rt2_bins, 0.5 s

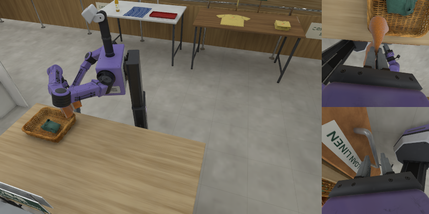R 450 0 702, -13 62 -77, -29 -77 -57, 31. L 400 151 1044, 0 0 -100, 89 -45 0, 9. Base. Camera -255 1314 2010, -3 -72 -70, -100 5 -1

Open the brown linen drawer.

0 127 138 116 128 129 128 217 128 128 128 128 128 128 240 128 128 128
